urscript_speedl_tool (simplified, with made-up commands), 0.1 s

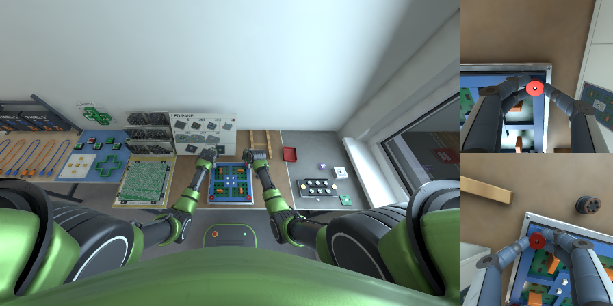R 113 916 441, 0 100 0, 36 0 -93, 17, tips 0 -18 144, 12 16 146, -12 16 146. L -106 915 443, 0 100 0, 11 0 99, 17, tips 0 17 145, 12 -17 146, -12 -16 146. Base. Head 0 60. Camera 1815, 0 87 50, 100 0 0

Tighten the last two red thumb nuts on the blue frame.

right: speedl(in_tool([0.002, 0.001, -0.005, -0.01, 0.00, -0.26]), a=5)
right: rq_move(251)
right: set_thumb([0.000, -0.051, 0.023])
right: set_index([0.000, 0.036, 0.016])
right: set_middle([0.000, 0.040, 0.017])
left: speedl(in_tool([0.000, -0.004, -0.005, 0.02, 0.01, -0.26]), a=5)
left: rq_move(250)
left: set_thumb([0.000, 0.055, 0.020])
left: set_index([0.000, -0.050, 0.015])
left: set_middle([0.000, -0.041, 0.011])
set_base([0.000, 0.000, 0.00])
set_head([0.00, 0.00])
